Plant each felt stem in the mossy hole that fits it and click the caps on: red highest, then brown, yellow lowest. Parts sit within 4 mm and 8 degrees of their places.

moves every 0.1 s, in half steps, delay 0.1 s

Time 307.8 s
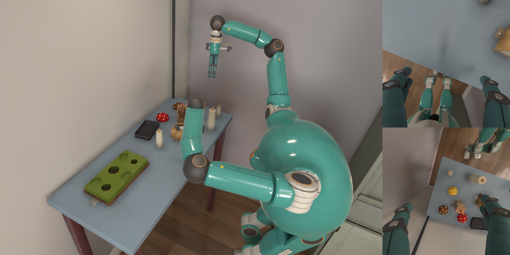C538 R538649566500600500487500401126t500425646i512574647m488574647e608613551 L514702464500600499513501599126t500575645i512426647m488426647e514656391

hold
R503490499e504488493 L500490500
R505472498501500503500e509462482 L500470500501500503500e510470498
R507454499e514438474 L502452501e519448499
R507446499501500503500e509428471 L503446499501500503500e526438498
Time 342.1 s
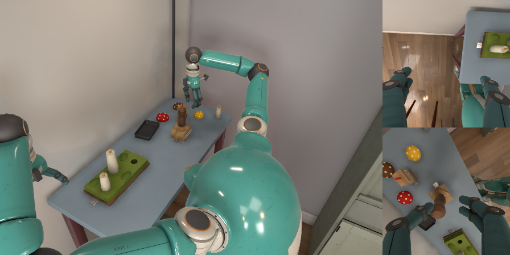C538 R513669514501600500553499415048t500467645i512532647m488532646e583627510 L409652354500600500548500587126t500575645i512426647m488426647e443623294

R571520579
R571522579
R568524580
R568528580
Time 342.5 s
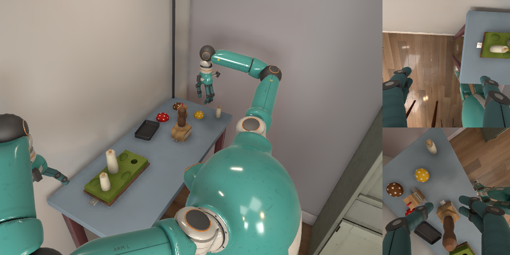C538 R528673532500600500553500415048t500467645i512532647m488532646e596628506 L409652354500600500548500587126t500575645i512426647m488426647e443623294

R568534577
R568540577
R563544572
R556552564e507510499
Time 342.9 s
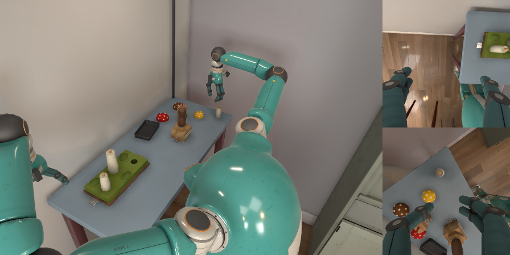C538 R544681549500600500553500415048t500467645i512532647m488532646e602628503 L409652354500600500548500587126t500575645i512426647m488426647e443623294

R547558552
R528550533501498503500
R513538514
R503522504
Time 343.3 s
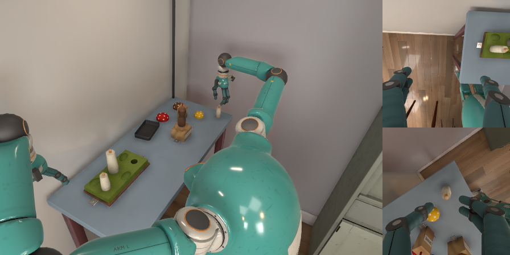C538 R552693559499600500553500415048t500467645i512532647m488532646e602629503 L409652354500600500548500587126t500575645i512426647m488426647e443623294

R498510499
hold
hold
hold
R500512500t500505500i500495500m500496500
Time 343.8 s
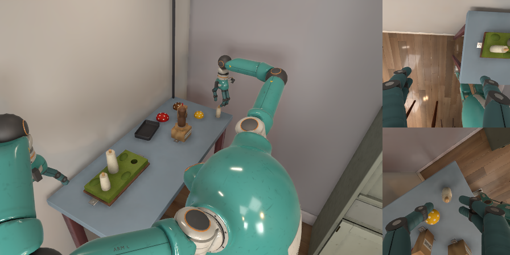C538 R552695559499600500553500415048t500467645i512532647m488532646e602629503 L409652354500600500548500587126t500575645i512426647m488426647e443623294

R500524500500502500500
R500530500t500505500i500495500m500496500
R501530503t500505500i500495500m500496500
R501530503501500498500t500505500i500495500m500496500
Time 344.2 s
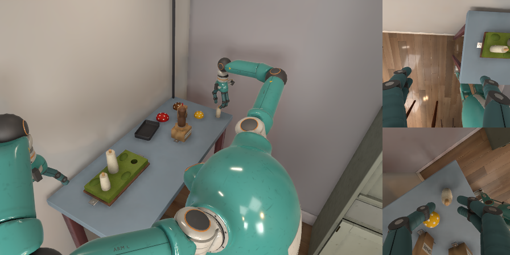C538 R552700559500600500553500415039t500472645i512527647m488528646e601630504 L409652354500600500548500587126t500575645i512426647m488426647e443623294

R500526500t500505500i500495500m500496500
R501522498t500505500i500495500m500496500
R501520498t500505500i500495500m500496500
R500514500t500505500i500495500m500496500
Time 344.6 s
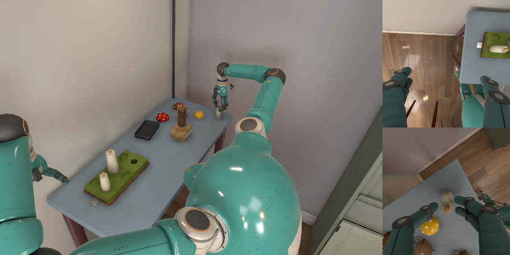C538 R553705559500600501553500415028t500478645i512522647m488524646e601631504 L409652354500600500549500587126t500575645i512426647m488426647e443623294

R500508500t500505500i500495500m500496500
R500504500t500505500i500495500m500496500
Rt500499500i500499500m500496501
Rt500499500m500496501
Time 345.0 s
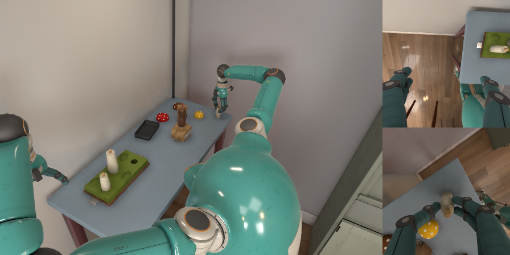C538 R552707559500600501553500415020t500482646i512518647m488519646e601631504 L409652354500600500548500587126t500575645i512426647m488426647e443623294

Ri500500499m500496500
Rt500505499i500497499m500499499
Rt500511497i500492498m500495498
R499498502t500517493i500488496m500491496
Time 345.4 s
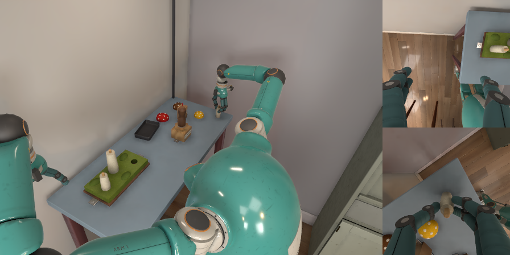C538 R552707559500600501553500415019t500482646i512518646m488518647e601631504 L409652354500600500548500587126t500575645i512426647m488426647e443623294

R498482499t500512495i500490497m500492497
R497462494m500491497
R490442472
R479430450t500511496
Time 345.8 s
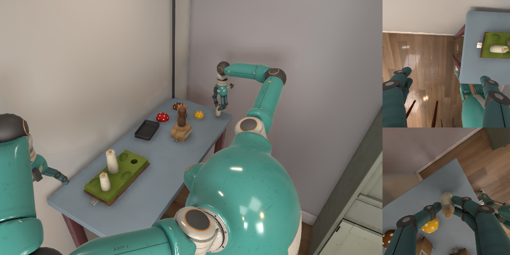C538 R551699557500600501553501415018t500483645i512517647m488518646e603629503 L409652354500600500548500587126t500575645i512426647m488426647e443623294

R470434429
R465448418t500512495i500488496m500490496
R460458413t500514495i500487496m500489496
R458464409t500516493i500486495m500488495e506502497
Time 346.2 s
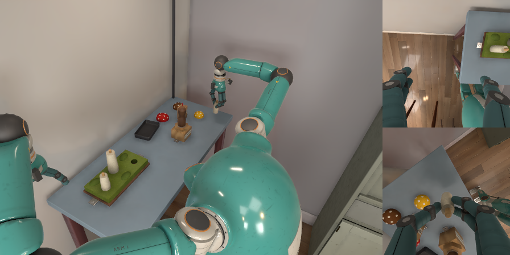C538 R545688542500600501553501415017t500483645i512517647m488517646e607628500 L409652354500600500548500587126t500575645i512426647m488426647e443623294

R454470407t500516494m500488496e499506502
R452476408
R449480409
R447480413
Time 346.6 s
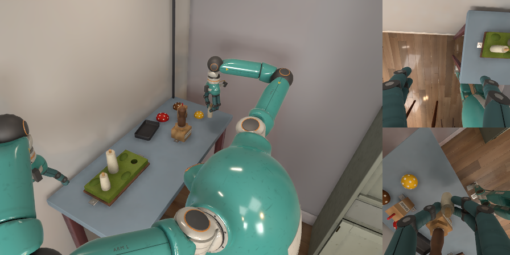C538 R533681519500600501553501415017t500483645i512517647m488517646e606628500 L409652354500600500548500587126t500575645i512426647m488426647e443624294

R443484412
R439486415
R435488418
R432490423
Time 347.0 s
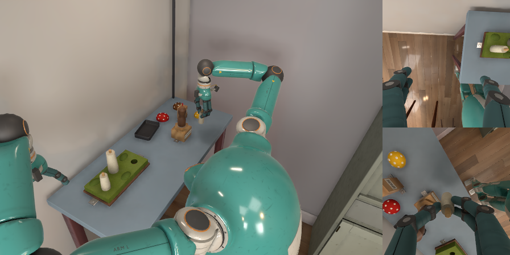C538 R520678500500600501553501415017t500483645i512517647m488517646e594628506 L409652354500600500548500587126t500575645i512426647m488426647e443624294

R427494425e406496527
R423496427e400492521
R420496432
R417500435
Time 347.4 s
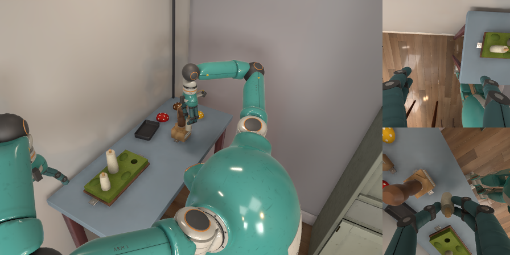C538 R503677484500600501553500415017t500483645i512517647m488517646e572627511 L409652354500600500549500587126t500575645i512426647m488426647e443623294

R415502439
R413504442
R409508445
R408510448
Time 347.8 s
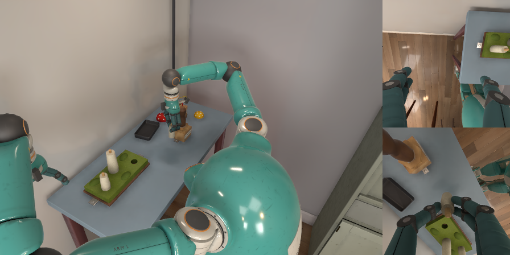C538 R484678471500600500553500415017t500483645i512517647m488517646e547627510 L409652354500600500548500587126t500575645i512426647m488426647e443623294

R406514452e400502467
R406518454e407502462
R408524455
R411532459
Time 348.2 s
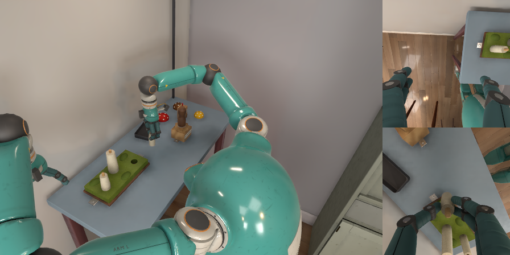C538 R463682460501600500552500415017t500483645i512517647m488517646e525629501 L409652354500600500548500587126t500575645i512426647m488426647e443624294

R421542465
R435552472
R459546483
R481534492
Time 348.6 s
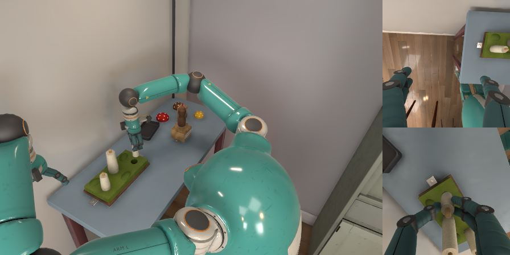C538 R449691454501600500553500415017t500483645i512517647m488517646e514633494 L409652354500600500548500587126t500575645i512426647m488426647e443624294

R496522500
R500512500
hold
R500502500
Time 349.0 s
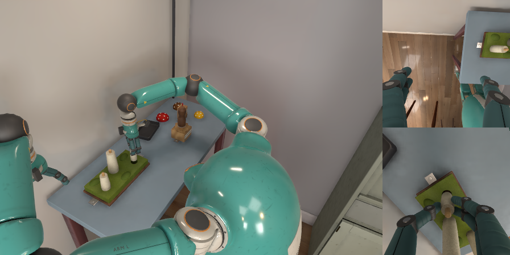C538 R448695453500600500553500415017t500483645i512517647m488517646e511636493 L409652354500600500549500587126t500575645i512426647m488426647e443624294

hold
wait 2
R500502500
R498506499501498498500
R498510499500498496500
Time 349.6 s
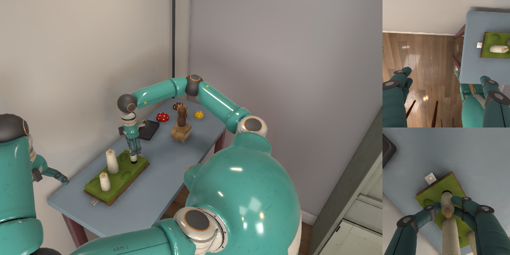C538 R448695454500600500553500415017t500483645i512517647m488517646e511636493 L409652354500600500548500587126t500575645i512426647m488426647e443624294

R498512499500500496500
R499512502
R499512502
R500512500
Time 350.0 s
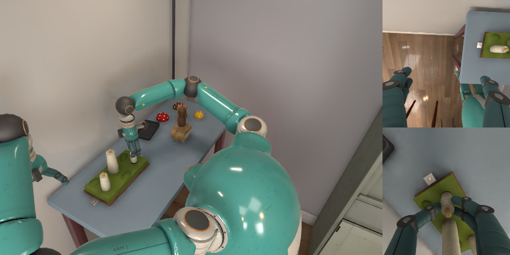C538 R448698454502600500553499415017t500483645i512517647m488517646e510638492 L409652354500600500548500587126t500575645i512426647m488426647e443624294

R500510500
R500510500
R500512500
R500514500
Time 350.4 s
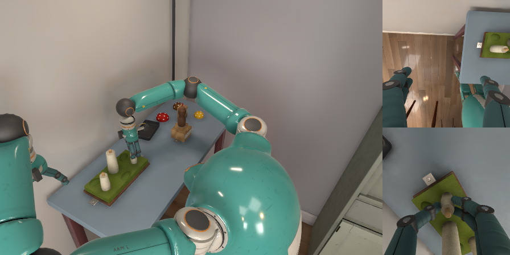C538 R448700454502600500553499415017t500483645i512517647m488517646e510639493 L409652354500600500548500587126t500575645i512426647m488426647e443624294

R500514500
R500514500
R500514500
R500514500
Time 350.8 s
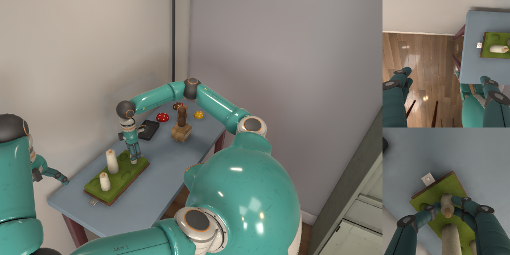C538 R448703453502600500553499415017t500483645i512517647m488517646e510640493 L409652354500600500548500587126t500575645i512426647m488426647e443624294

R500514500
R500514500
R500512500
hold
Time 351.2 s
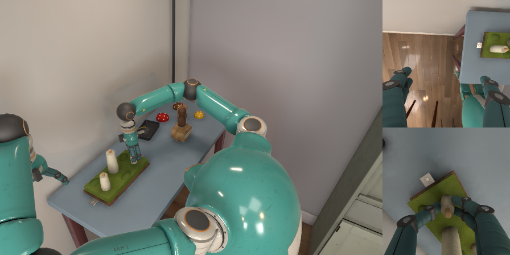C538 R448704454502600500553499415017t500483645i512517646m488517646e510641493 L410652354500600500548500587126t500575645i512426647m488426647e443624294

R500510500
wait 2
R500508500t500511496i500491497m500491497
R500506500t500503499i500497499m500497499
R500504500t500499500i500501500m500501500
R500502500t500498500i500502500m500502500
Rt500497500i500503500m500503500
R500496500t500495500i500504500m500505500
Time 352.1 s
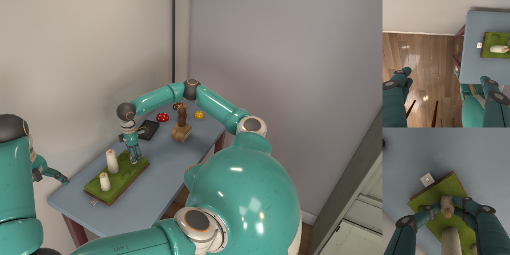C538 R448704454502600500553499415021t500481645i512519646m488519646e510641493 L409652354500600500548500587126t500575645i512426647m488426647e443624294

R500474500t500485500i500514500m500515500
R502450505t500479500i500521500m500522500
R506440526t500474500i500526500m500526500
R512442550t500474500i500526500m500526500
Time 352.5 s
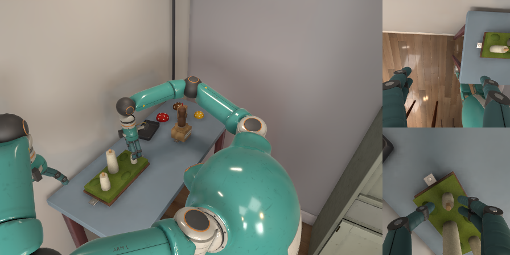C538 R448697455502600500553499415052t500465646i512533647m488534646e510638493 L409652354500600500548500587126t500575645i512426647m488426647e443624294

R519454574t500482500m500517500
R523468592500500500500
R525482602
R527490603
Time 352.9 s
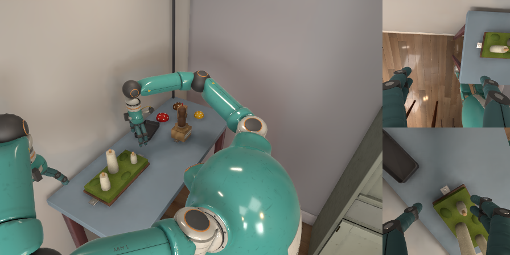C538 R453688475502600500553499415094t500444646i512555647m488555647e522634501 L409652354500600500548500587126t500575645i512426647m488426647e443624294

R527498603500500500500
R526500605e549498524
R527506603501500503500
R526508600
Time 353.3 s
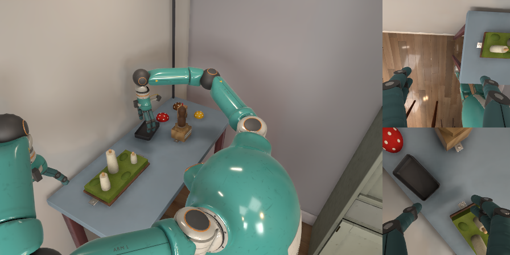C538 R459687498501600500553500415094t500444646i512555647m488555647e533634507 L409652354500600500549500587126t500575645i512426647m488426647e443623294

R527516603
R526516605
R524518604
R525522602
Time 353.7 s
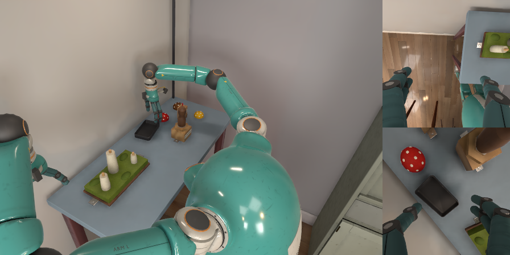C538 R465691521501600500553500415094t500444646i512555647m488555647e538637510 L409652354500600500548500587126t500575645i512426647m488426647e443623294

R526526600
R525530597499500502500
R521536588
R518540577502500501500
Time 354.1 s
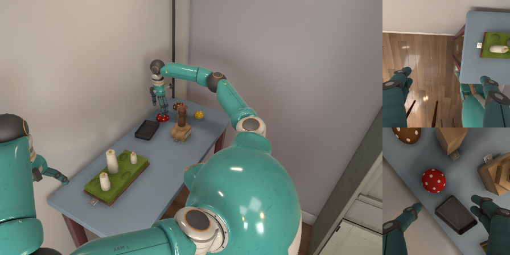C538 R470698542500600499553499415095t500444646i512555647m488555647e538642510 L409652354500600500548500587126t500575645i512426647m488426647e443623294

R513538552
R506530526
R502518510
R499508502
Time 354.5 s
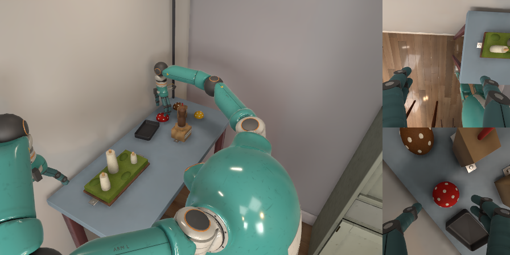C538 R472704550500600500553500415095t500444646i512555647m488555647e536645510 L409652354500600500548500587126t500575645i512426647m488426647e443623294

hold
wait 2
R500500500
R500502500t500507500i500496500m500496500
R500516500m500495500
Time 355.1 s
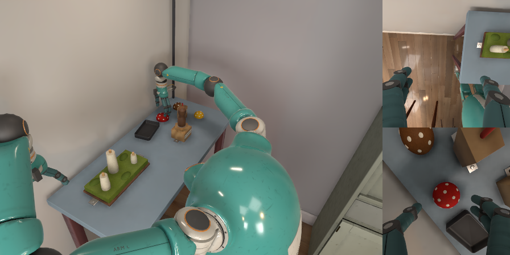C538 R472705550500600500553500415094t500444646i512555647m488555647e535646510 L409652354500600500548500587126t500575645i512426647m488426647e443623294

R502528501i500495500m500495500
R502534501t500502500i500495500m500495500
R500534500i500495500m500495500
R500532500i500495500m500495500
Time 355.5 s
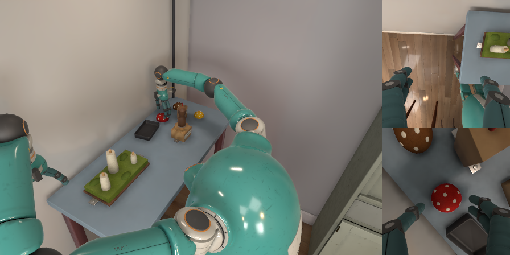C538 R472711550500600500553500415083t500450646i512550647m488549647e536649510 L409652354500600500548500587126t500575645i512426647m488426647e443623294

R500528500t500502500i500495500m500495500
R500518500t500503500i500495500m500495500
R500512500t500504500i500495500m500495500
Rt500504500i500495500m500495500
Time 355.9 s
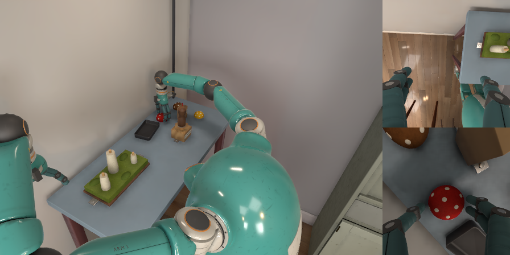C538 R472715550500600500553500415077t500451646i512545647m488544647e536651510 L409652354500600500549500587126t500575645i512426647m488426647e443623294

Ri500495500m500495500
Rt500503500i500495500m500495500
Rt500503500i500495500m500495500
Rt500499500i500495500m500499500
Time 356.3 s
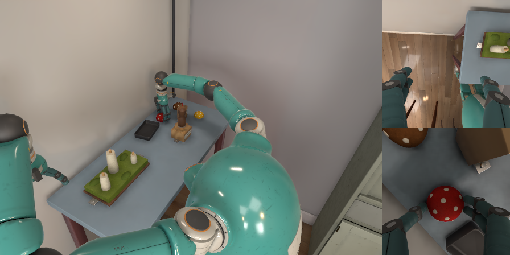C538 R472716550500600500553500415068t500454646i512539647m488539647e536651510 L409652354500600500548500587126t500575645i512426647m488426647e443623294

Rt500505500i500496500m500496500
R500498500t500516498i500490498m500489498
R500480500t500527496i500483497m500482497
R498456495t500527495i500481496m500481496
R490432476t500523496i500483497m500482497
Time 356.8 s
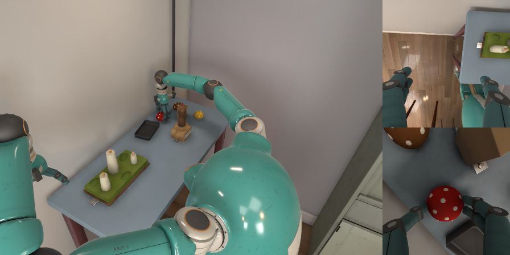C538 R472712549500600500553500415063t500458646i512537647m488537646e536649510 L409652354500600500548500587126t500575645i512426647m488426647e443623294

R482420454t500517497i500486498m500486498
R473420436t500512499i500490499m500489499
R470428425t500507499i500493499m500493499
R465438418t500506500i500495500m500494500e490462490
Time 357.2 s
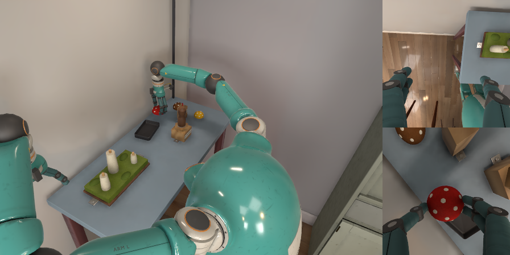C538 R467695536500600500553500415064t500457646i512538647m488538647e537641510 L409652354500600500548500587126t500575645i512426647m488426647e443623294

R462446414
R462452409
R461454407
R461458409i500495499
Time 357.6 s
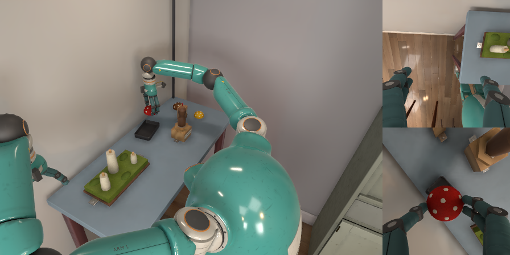C538 R459685519500600500553500415065t500456646i512538647m488537647e534635507 L409652354500600500548500587126t500575645i512426647m488426647e443624294

R460462406
R460466406
R458468405
R459470403
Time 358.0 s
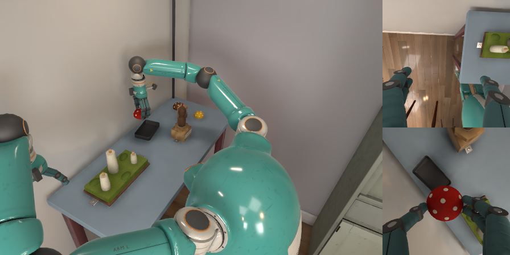C538 R449676496500600500553500415065t500456646i512538647m488537647e523630500 L409652354500600500548500587126t500575645i512426647m488426647e443624294

R459472403
R457474402
R458476400
R459480403
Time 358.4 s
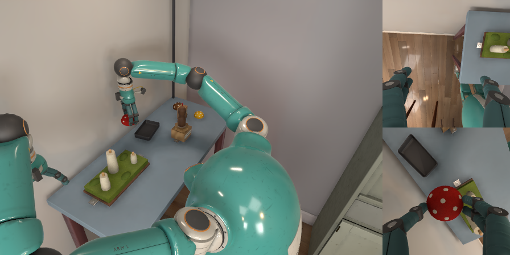C538 R440670474500600500553500415065t500456646i512538647m488537647e512627490 L409652354500600500548500587126t500575645i512426647m488426647e443623294

R457482402
R456486399
R457492402
R460498406
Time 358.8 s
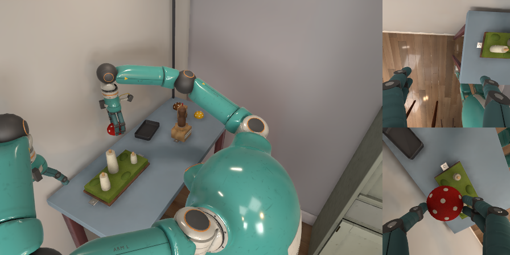C538 R431667452500600500553500415065t500456646i512538647m488537647e500625475 L409652354500600500548500587126t500575645i512426647m488426647e443623294

R464506415
R475514441
R486520467
R495516488
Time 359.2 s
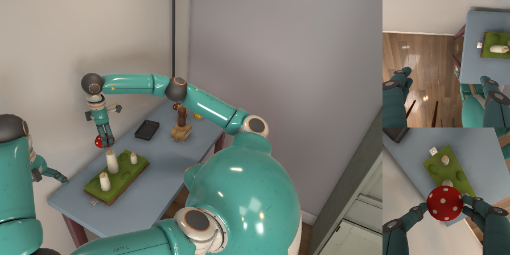C538 R425669438500600500553500415065t500456646i512538647m488537647e494626463 L409652354500600500549500587126t500575645i512426647m488426647e443623294

R498512499
hold
hold
hold
